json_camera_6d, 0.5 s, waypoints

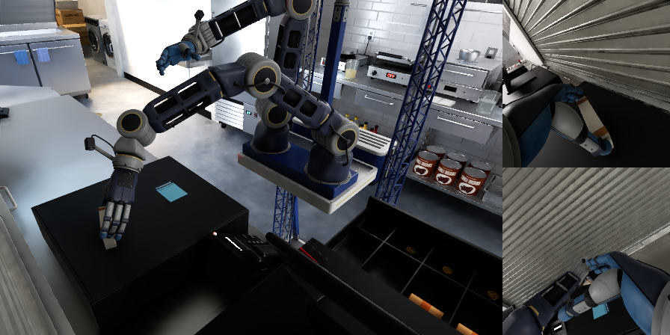R -194 -285 847, 33 62 -71, -94 26 -21, 81, tips 13 -10 103, 18 89 104, 3 90 105, -11 90 102. L -322 114 693, -47 84 25, -40 -46 79, 81, tips 10 9 102, 18 -99 98, 3 -86 104, -11 -100 96. Camera 634, 4 -85 -53
{"right": {"position": [-0.194, -0.285, 0.847], "rotation": [-0.055, -0.736, -0.675, -0.943, 0.261, -0.208], "gripper": 0.081, "thumb": [0.013, -0.010, 0.103], "index": [0.018, 0.089, 0.104], "middle": [0.003, 0.090, 0.105], "ring": [-0.011, 0.090, 0.102]}, "left": {"position": [-0.322, 0.114, 0.693], "rotation": [-0.785, -0.275, -0.556, -0.399, -0.462, 0.792], "gripper": 0.081, "thumb": [0.010, 0.009, 0.102], "index": [0.018, -0.099, 0.098], "middle": [0.003, -0.086, 0.104], "ring": [-0.011, -0.100, 0.096]}}

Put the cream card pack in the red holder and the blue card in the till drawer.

{"right": {"position": [-0.193, -0.285, 0.847], "rotation": [-0.055, -0.736, -0.675, -0.943, 0.261, -0.208], "gripper": 0.081, "thumb": [0.013, -0.010, 0.103], "index": [0.018, 0.089, 0.104], "middle": [0.003, 0.090, 0.105], "ring": [-0.011, 0.090, 0.102]}, "left": {"position": [-0.311, 0.082, 0.675], "rotation": [-0.784, -0.274, -0.557, -0.399, -0.465, 0.790], "gripper": 0.075, "thumb": [0.009, -0.002, 0.104], "index": [0.018, -0.099, 0.098], "middle": [0.003, -0.074, 0.105], "ring": [-0.011, -0.100, 0.096]}}
